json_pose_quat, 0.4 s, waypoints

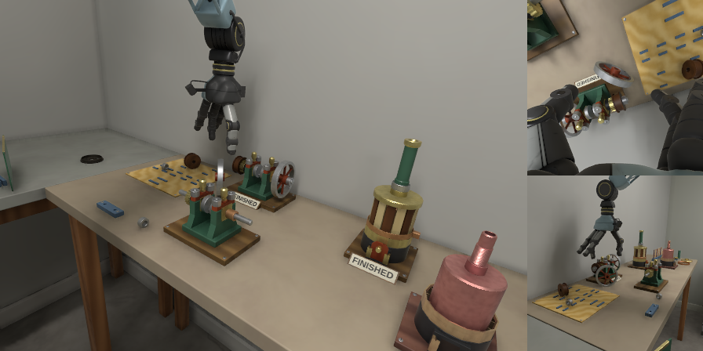R 790 -34 1029, 0 0 -100, 60 80 0, 122, tips 0 -73 176, 30 122 159, 0 72 178, -30 125 157. Base. Camera 68 -464 1253, 87 35 -36, 40 -91 9
{"arm": {"position": [0.790, -0.034, 1.029], "rotation": [0.001, -0.315, -0.949, 0.002], "gripper": 0.122, "thumb": [0.000, -0.073, 0.176], "index": [0.030, 0.122, 0.159], "middle": [0.000, 0.072, 0.178], "ring": [-0.030, 0.125, 0.157]}, "base": [0.000, 0.000, 0.000]}

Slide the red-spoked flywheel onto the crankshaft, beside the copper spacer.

{"arm": {"position": [0.792, -0.034, 1.003], "rotation": [0.002, -0.482, -0.876, 0.001], "thumb": [0.000, -0.074, 0.176], "index": [0.030, 0.125, 0.156]}}
